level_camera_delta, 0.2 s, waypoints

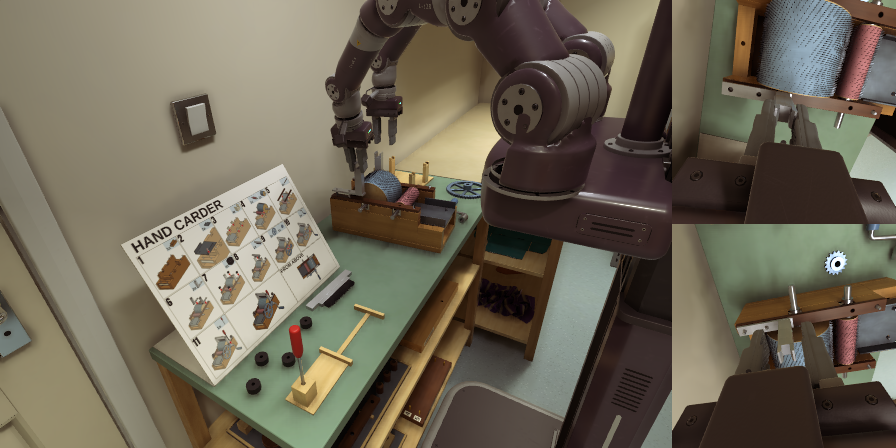R 124 341 1121, 1 100 0, 88 -1 -48, 36. L 35 361 965, 13 97 23, 88 -1 -48, 20. Base. Camera 581, -3 48 87, 100 7 0

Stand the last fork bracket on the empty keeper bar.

R500500500500501501500 L500513499501500500480 B500500500
